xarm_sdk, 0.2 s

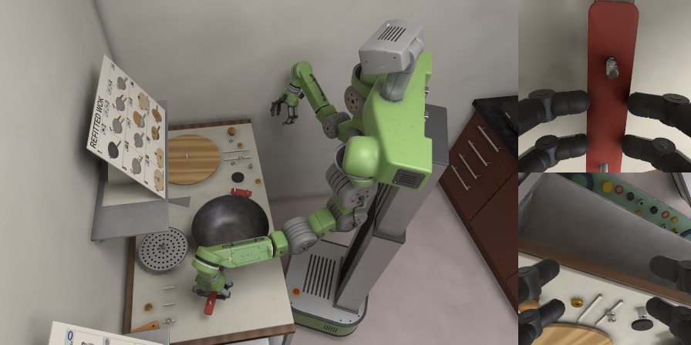R 416 -405 128, 23 32 -92, -82 58 0, 66, tips 18 -41 142, 18 41 143, -18 41 142, -18 -41 143. L 431 465 66, 0 0 -100, -99 -13 0, 24, tips 18 22 129, 18 -18 130, -18 -19 131, -18 21 131. Base. Camera 170 883 1327, 16 -61 -78, -96 -29 2
right.set_servo_cartesian([416.0, -404.5, 127.8, 179.9, 23.3, -125.3])
right.set_gripper_position(446)
right.move_thumb(18.4, -40.9, 142.3)
right.move_index(18.4, 41.2, 142.7)
right.move_middle(-18.4, 41.3, 142.3)
right.move_ring(-18.4, -41.1, 142.6)
left.set_servo_cartesian([431.3, 465.3, 65.8, -179.9, 0.1, -82.7])
left.set_gripper_position(163)
left.move_thumb(18.1, 22.2, 129.4)
left.move_index(18.4, -18.0, 130.4)
left.move_middle(-18.4, -18.9, 130.6)
left.move_ring(-18.4, 20.9, 130.7)
base.move(0.0, 0.0, 0.0)

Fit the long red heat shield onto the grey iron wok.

right.set_servo_cartesian([416.2, -404.5, 127.7, 179.8, 23.2, -125.3])
right.set_gripper_position(447)
right.move_thumb(18.4, -40.9, 142.2)
right.move_index(18.4, 41.1, 142.8)
right.move_middle(-18.4, 41.5, 143.1)
right.move_ring(-18.4, -40.6, 142.1)
left.set_servo_cartesian([431.4, 465.3, 65.7, -179.9, 0.2, -82.7])
left.set_gripper_position(145)
left.move_thumb(18.1, 23.2, 129.4)
left.move_index(18.4, -17.0, 130.4)
left.move_middle(-18.4, -17.9, 130.6)
left.move_ring(-18.4, 19.9, 130.7)
base.move(-0.1, -0.1, 0.0)
